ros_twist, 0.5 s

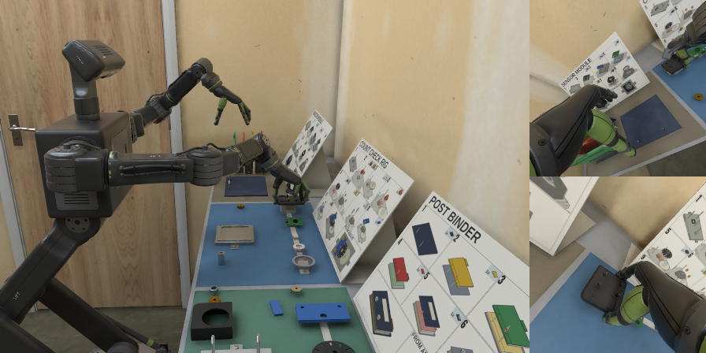R 604 121 48, 0 0 -100, 100 0 0, 78, tips 16 3 125, 24 97 127, 6 95 125, -10 41 57, -22 41 51. L 413 384 265, 1 0 -100, -100 0 -1, 96, tips 15 12 123, 21 -106 124, 4 -106 125, -13 -107 122, -28 -104 102. Base. Camera 446 -1166 565, 6 95 -32, 100 -6 1

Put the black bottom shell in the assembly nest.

right_twist: {linear: {x: -0.132, y: -0.143, z: 0.024}, angular: {x: -0.14, y: 0.00, z: 0.00}}
right_gripper: {position: 0.063}
right_thumb: {thumb_x: 0.000, thumb_y: 0.000, thumb_z: 0.000}
right_index: {index_x: 0.000, index_y: 0.000, index_z: 0.000}
right_middle: {middle_x: 0.000, middle_y: 0.000, middle_z: 0.000}
right_ring: {ring_x: 0.000, ring_y: 0.000, ring_z: 0.000}
right_little: {little_x: -0.001, little_y: 0.003, little_z: -0.003}
left_twist: {linear: {x: 0.000, y: 0.000, z: -0.001}, angular: {x: 0.00, y: 0.00, z: 0.00}}
left_gripper: {position: 0.096}
left_thumb: {thumb_x: 0.000, thumb_y: 0.000, thumb_z: 0.000}
left_index: {index_x: 0.000, index_y: 0.000, index_z: 0.000}
left_middle: {middle_x: 0.000, middle_y: 0.000, middle_z: 0.000}
left_ring: {ring_x: 0.000, ring_y: 0.000, ring_z: 0.000}
left_little: {little_x: 0.000, little_y: 0.000, little_z: 0.000}
cmd_vel: {linear: {x: 0.000, y: 0.000}, angular: {z: 0.000}}
